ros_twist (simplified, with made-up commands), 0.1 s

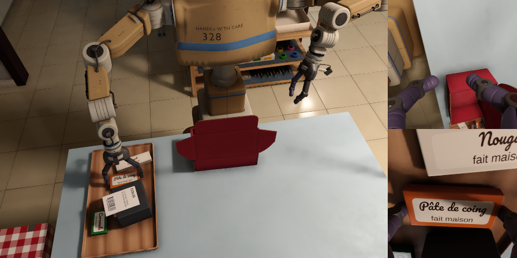R 507 -462 25, 24 3 -97, -11 99 0, 107, tips 0 -62 147, 0 62 148. L 346 207 177, 19 -34 -92, 98 0 20, 34, tips 0 25 146, 0 -25 147. Base. Camera 1187 -204 1054, -65 2 -76, 11 99 -7

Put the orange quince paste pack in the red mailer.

right_twist: {linear: {x: -0.014, y: 0.017, z: 0.204}, angular: {x: 0.00, y: 0.00, z: 0.00}}
right_gripper: {position: 0.092}
right_thumb: {thumb_x: 0.000, thumb_y: 0.000, thumb_z: 0.000}
right_index: {index_x: 0.000, index_y: 0.000, index_z: 0.000}
left_twist: {linear: {x: -0.003, y: 0.001, z: 0.001}, angular: {x: 0.00, y: 0.00, z: 0.00}}
left_gripper: {position: 0.034}
left_thumb: {thumb_x: 0.000, thumb_y: 0.000, thumb_z: 0.000}
left_index: {index_x: 0.000, index_y: 0.000, index_z: 0.000}
cmd_vel: {linear: {x: 0.000, y: 0.000}, angular: {z: 0.00}}
